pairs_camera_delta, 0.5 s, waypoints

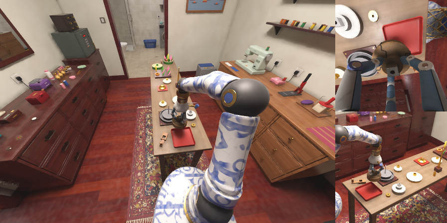R 81 44 741, -1 71 71, -57 58 -59, 38, tips 0 -26 145, 25 15 146, -22 12 146. Base. Head -1 46. Camera 1508, 0 -71 -70

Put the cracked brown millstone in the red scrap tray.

position x=+28 y=+79 z=+0 rotation rx=-0.5 ry=+0.1 rz=-0.1 grip=-14 thumb thumb_x=+0 thumb_y=+25 thumb_z=-13 index index_x=-35 index_y=-22 index_z=-22 middle middle_x=+34 middle_y=-16 middle_z=-22 | base forward=+0 left=+0 turn_left=+0.0 | head pan=+0.0 tilt=-0.5
